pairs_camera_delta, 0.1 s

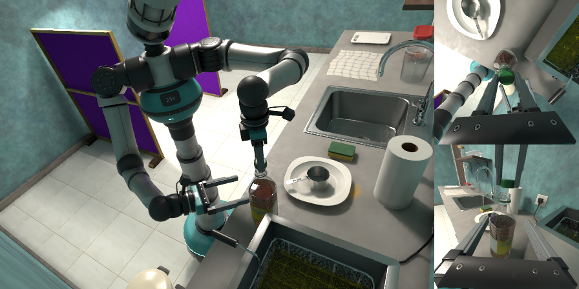R 64 131 810, 96 -20 21, 29 59 -76, 80. L 118 49 773, 17 74 65, 7 65 -76, 35. Camera 861, -17 -74 -65

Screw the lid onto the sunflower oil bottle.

R: position x=+7 y=-2 z=+4 | L: position x=-1 y=+0 z=+2 grip=-35
